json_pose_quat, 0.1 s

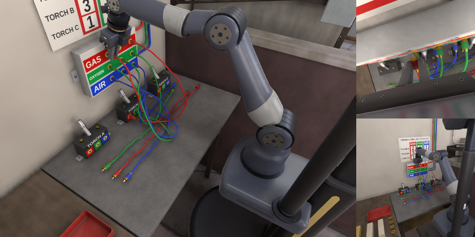R 700 51 317, 36 0 -93, 1 -100 0, 15. Base. Camera 88 620 748, 35 -63 -69, -86 -51 3
{"arm": {"position": [0.700, 0.051, 0.317], "rotation": [0.001, 0.983, 0.003, 0.184], "gripper": 0.015}, "base": [0.000, 0.000, 0.000]}

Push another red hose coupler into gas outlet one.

{"arm": {"position": [0.708, 0.050, 0.317], "gripper": 0.000}}
